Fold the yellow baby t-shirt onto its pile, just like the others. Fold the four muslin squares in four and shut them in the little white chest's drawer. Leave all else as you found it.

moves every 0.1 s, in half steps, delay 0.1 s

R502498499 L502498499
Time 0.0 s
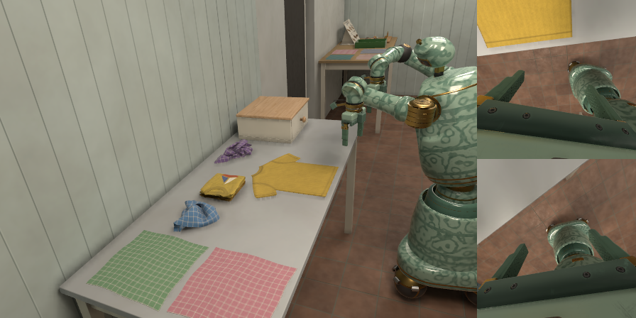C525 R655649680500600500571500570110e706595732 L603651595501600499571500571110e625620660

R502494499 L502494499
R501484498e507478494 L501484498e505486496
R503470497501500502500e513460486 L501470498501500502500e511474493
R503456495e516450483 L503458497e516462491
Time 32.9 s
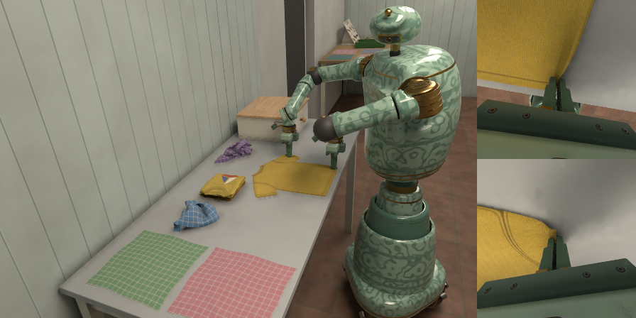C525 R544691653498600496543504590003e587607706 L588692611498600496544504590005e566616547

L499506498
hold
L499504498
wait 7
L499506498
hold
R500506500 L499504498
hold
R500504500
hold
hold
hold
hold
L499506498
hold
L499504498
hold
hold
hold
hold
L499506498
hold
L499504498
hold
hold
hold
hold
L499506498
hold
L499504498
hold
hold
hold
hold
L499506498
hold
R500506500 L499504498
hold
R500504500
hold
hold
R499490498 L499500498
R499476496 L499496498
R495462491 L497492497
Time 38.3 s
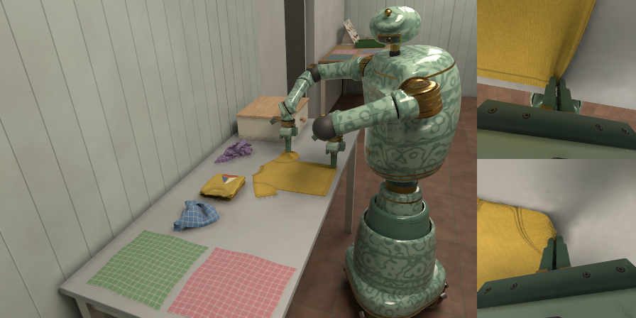C525 R543681649498600498543503590003e584602704 L588689610499600498544502590004e565615544

R480458456513502501500 L494484487513500494500
R477462446513500501500 L494484485513498494500
R473468439513500501500 L493486481513498494500
R469476432513502501500 L493490481512500492500
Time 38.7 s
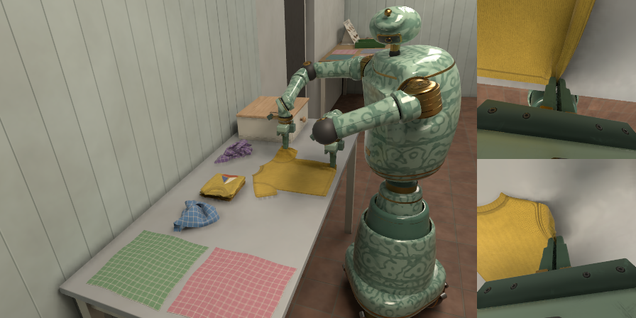C525 R538673639499600506544495590003e574597693 L586686607503600507543492590004e563615534

R468484428513502501500 L490492480514500492500
R468494428513500501500 L490494480515500494500
R468502428513500501500 L492496479515500494500
R469512430513500501500 L493502481513500494500
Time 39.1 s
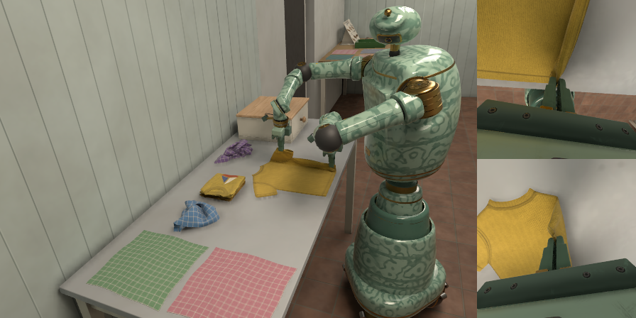C525 R531670625499599516545487588003e565595674 L584684603508598517543481588004e564617522

R470520436511500501500 L491504482513500494500
R475528445511500501500 L491506484512500492500
R479534452511502501500 L494506485513500494500
R483540459511502501500 L495508489513500494500
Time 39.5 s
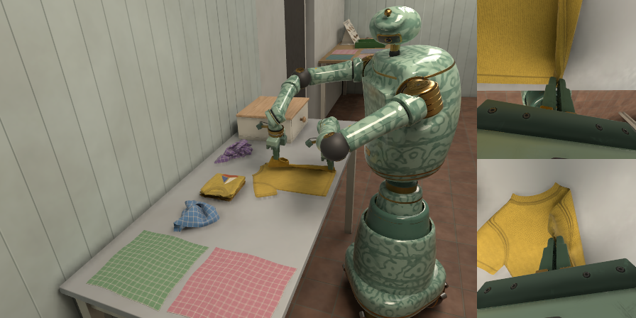C525 R524676610500597525546478586003e562600654 L582685599513595527541470586004e567621513

R485542467511500501500 L498510492511500495500
R490542478511498501500 L498512494511498495500
R494540487509500502500 L499512496511498495500
R496538493507500502500 L499510498509500495500
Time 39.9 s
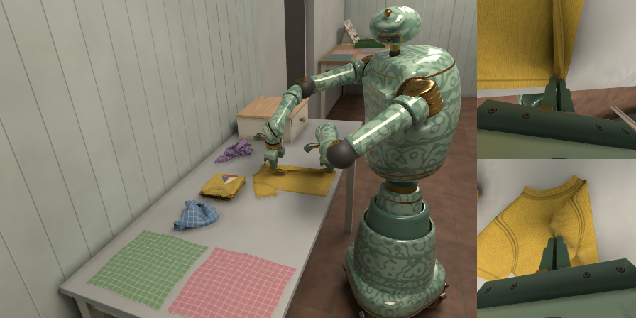C525 R521684605500595531546472584003e563607641 L581688597516592534540462584004e571625507

R496532495507500502500 L500510500507500496500
R499520498 L500506500
L500502500502500499500
hold
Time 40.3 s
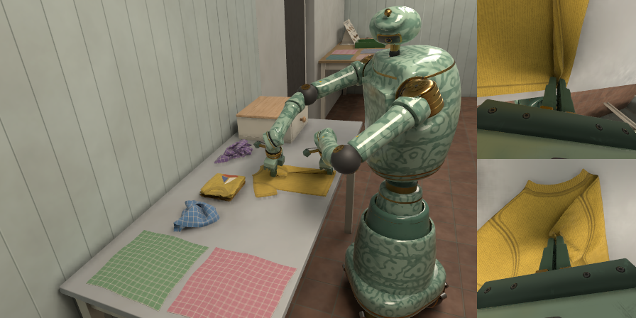C525 R521689604499594535546470583003e565610636 L581689597519591538539458582004e572626505

hold
hold
R501496498500500500515 L501492498500502500514
R503492495500500500519 L501488496499502502518
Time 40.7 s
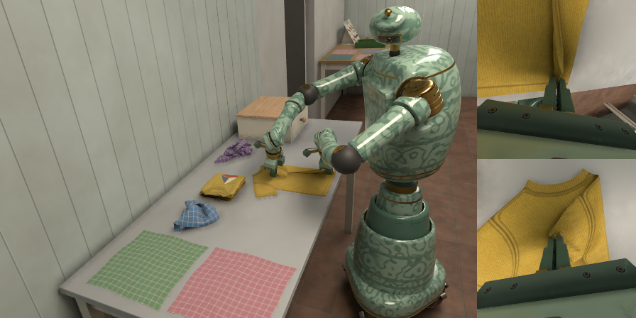C525 R521689604499594535546470583022e565610637 L581688597519590538540457581022e572626505

R500492494 L498490494
R498494492 L498494492
R496498486497500505500 L494496487498500501500
R495498481494498510500 L493498481496500501500
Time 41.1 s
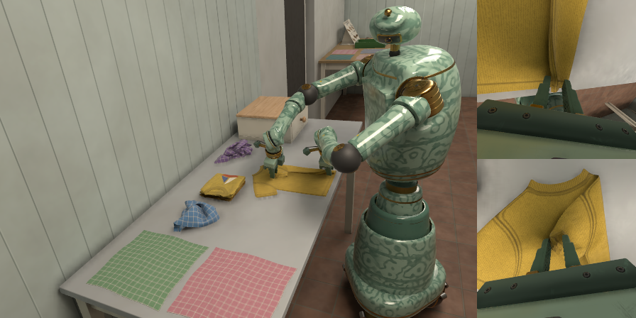C525 R520688602496594534547472584022e565610635 L580687594518591537540459582022e572624503

R492496479493496514500 L492498479496500501500
R490496478493498514500 L490498478496500501500
R490498478492498515500 L490500478496500501500
R492494477491496513506 L487498476495500504504
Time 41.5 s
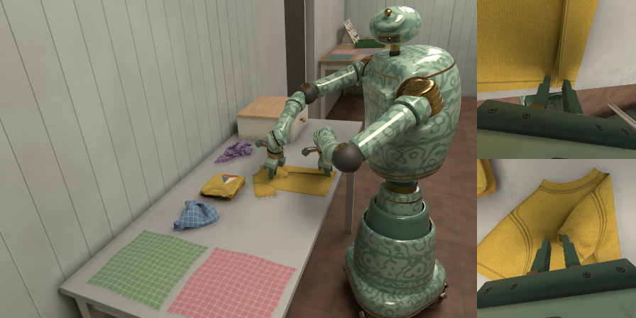C525 R518688597487595530548480586022e564609636 L578687590517592535540461583022e572622500

R498472486492496510500 L480484472489500505500
R503446489491498506508 L472468464482500509504
R504436493491498505500 L469460461480500510500
R504434493489498505506e490450532 L466458459480500510504
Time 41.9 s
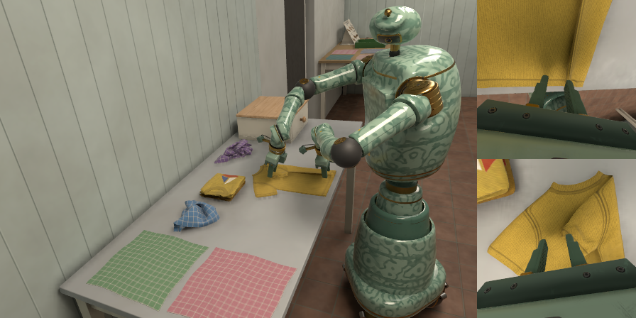C525 R518677595480595522546489588040e562603641 L572681582511597523542474587034e570615499

R505434495491496505500 L464458460480500510500
R505438495490496503500 L467462463480500510500
R505462496 L481476476487500506500
R502486499498500501500
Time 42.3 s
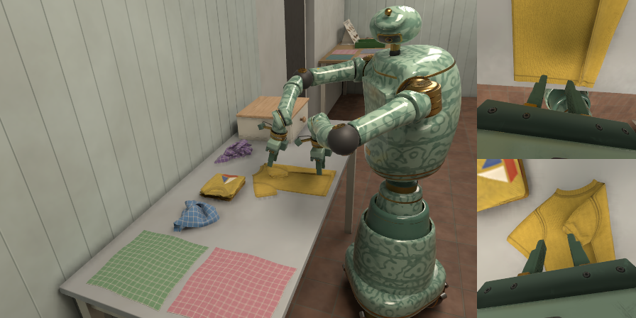C525 R519667594478596517545495589039e561594647 L566674576506599513543486589034e567605498

hold
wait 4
L501500502
hold
hold
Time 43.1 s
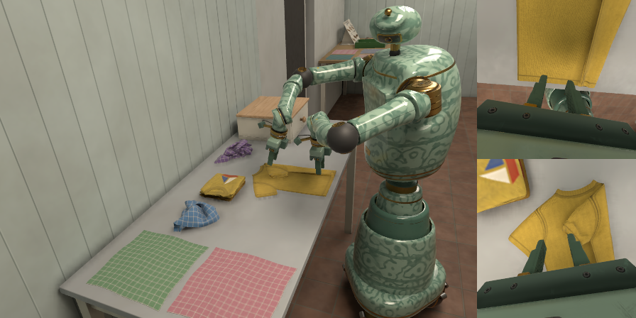C525 R519667594478596517545495589039e561594647 L566674576506599513543486589034e567605499

hold
B501503500
B505510501
B511521502
R498500494 B516531503
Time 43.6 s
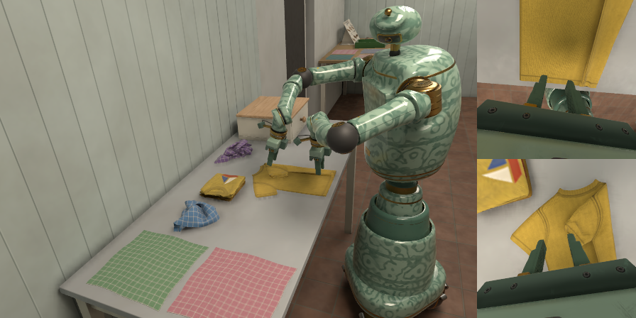C525 R517667590478596517545495589039e559594643 L564674573506599512543486589034e565605495

B519537503
B519538503
B517535503
B514529503
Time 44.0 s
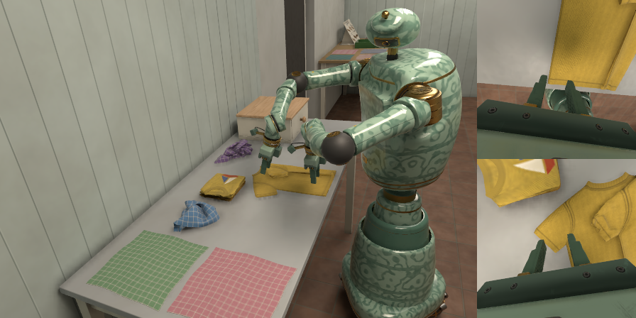C525 R509667572478596517544494590039e551594626 L556674556506599513542486590034e558605478

B510519502
hold
L504498505498500501500
hold
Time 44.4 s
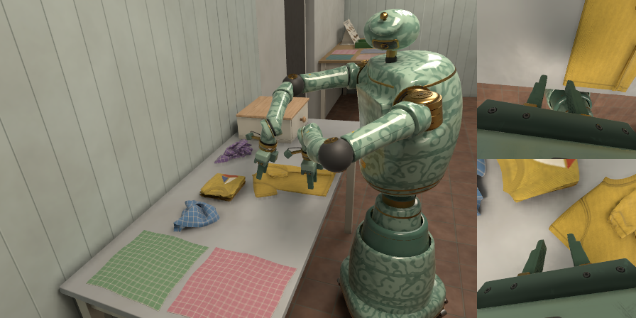C525 R506667568478596517544495590039e548594621 L554674551505599512542486590034e556605473

hold
hold
hold
hold
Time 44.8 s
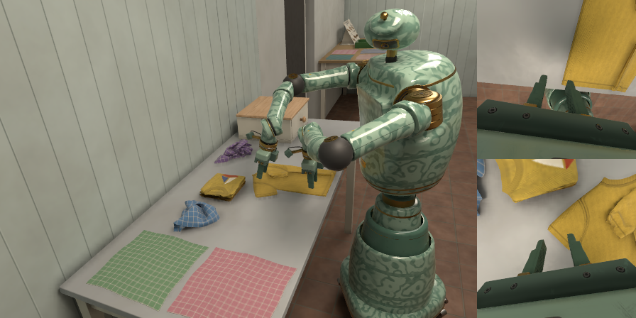C525 R506667567478596517544495590039e548594621 L554674551505599512542486590034e556605474

hold
hold
R498524499494500491500 L513514511496500501500
R493548498487500483500 L525528522491502505500
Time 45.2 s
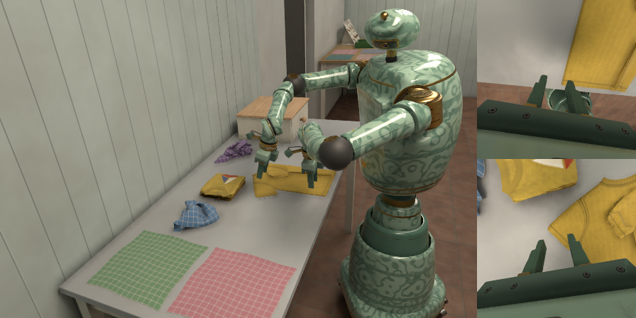C525 R506670567482597514543495590039e548596621 L556676552505599511542488590034e556605475

R492560500484502479500 L530536527489502505500
R491556498484502479503 L530534527489500505500
R493556496486500479500 L532534527489500505500
R493552496487500481500 L530532525489502505500
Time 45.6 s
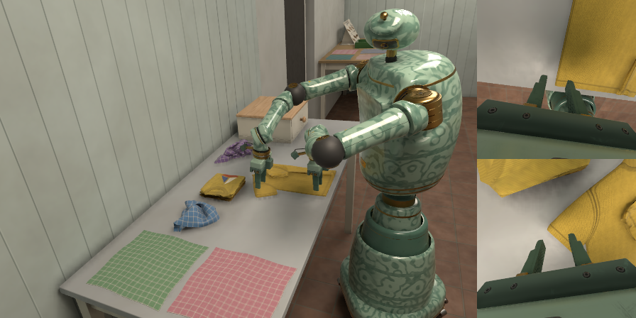C525 R504681567495600504544498590042e550607619 L561683557501600503543497590034e552609486

R496534499491500490500 L519520516
hold
hold
R502498499500500500500
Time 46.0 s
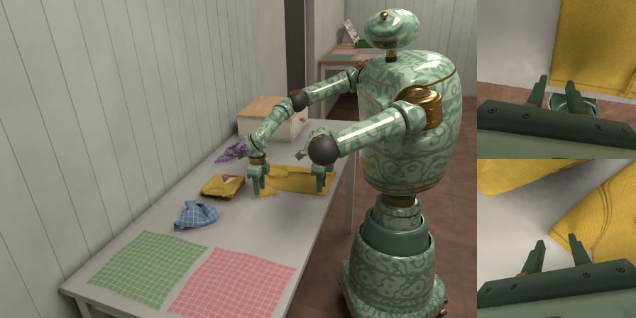C525 R504686566500600500543500590042e551610618 L563686559500600500544500590034e552610491

hold
hold
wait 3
R500496500
hold
